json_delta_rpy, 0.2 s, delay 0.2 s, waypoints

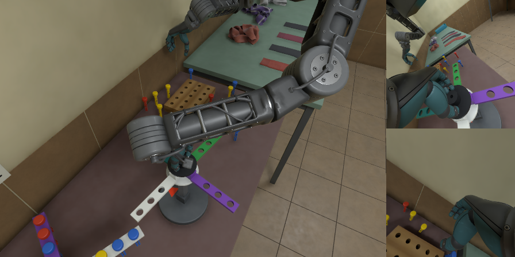R 282 -210 249, 0 0 -100, 57 -82 0, 60, tips 15 9 124, 21 84 125, 4 84 125, -12 85 122. L 511 321 250, 0 0 -100, 76 65 0, 40, tips 15 -19 124, 24 -74 126, 6 -75 125, -10 -41 64. Base. Camera 661 676 797, -31 -60 -74, -90 45 2

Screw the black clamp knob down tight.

{"right": {"position": {"x": -0.7, "y": 0.4, "z": -0.9}, "thumb": {"thumb_x": 0.6, "thumb_y": -0.3, "thumb_z": 0.1}, "index": {"index_x": 0.0, "index_y": 0.0, "index_z": -0.1}, "middle": {"middle_x": 0.0, "middle_y": 1.0, "middle_z": -0.7}, "ring": {"ring_x": 0.0, "ring_y": -0.2, "ring_z": 0.0}}, "left": {"position": {"x": -1.3, "y": 1.5, "z": -0.5}, "rotation": {"roll": 0.2, "pitch": 0.0, "yaw": 45.2}, "thumb": {"thumb_x": 0.2, "thumb_y": 0.5, "thumb_z": 0.2}, "index": {"index_x": 0.1, "index_y": -0.4, "index_z": 0.1}, "middle": {"middle_x": 0.0, "middle_y": 0.1, "middle_z": -0.1}, "ring": {"ring_x": -0.1, "ring_y": 0.0, "ring_z": 1.5}}, "base": {"forward": 0.1, "left": 0.0, "turn_left": 0.0}}
